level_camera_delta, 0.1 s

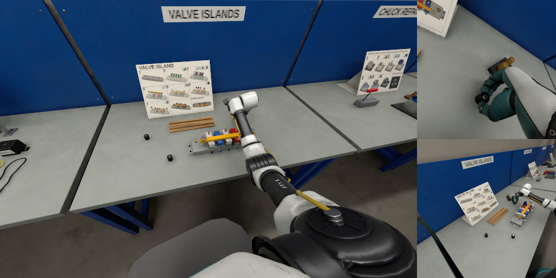R 189 544 653, 1 100 0, 13 0 99, 19, tips 15 32 124, 24 65 125, 6 65 124, -10 40 65, -21 39 59. Base. Head -23 46. Camera 571, 1 74 67, 100 -2 0

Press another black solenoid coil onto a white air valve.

R501497499500500500484t502518495i499490498m500491497r500500497l501500498 B500500500
